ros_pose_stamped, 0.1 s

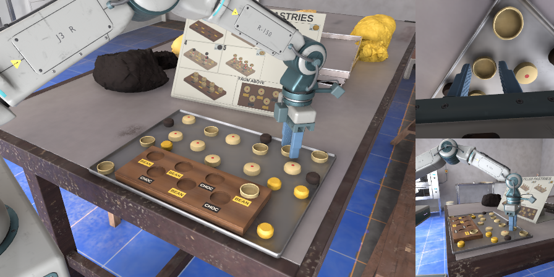R 713 -98 22, 0 1 -100, -51 -86 0, 42. Base. Camera 107 -513 477, 55 65 -52, 76 -65 0
pose: {position: {x: 0.7126, y: -0.0979, z: 0.0221}, orientation: {x: -0.964, y: 0.266, z: 0.002, w: 0.003}}
gripper: {position: 0.0424}
base: {forward: 0.0000, left: 0.0000, turn_left: 0.000}

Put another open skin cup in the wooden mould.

pose: {position: {x: 0.7131, y: -0.0970, z: 0.0219}, orientation: {x: -0.964, y: 0.266, z: 0.002, w: 0.003}}
gripper: {position: 0.0394}
base: {forward: -0.0001, left: 0.0000, turn_left: 0.001}
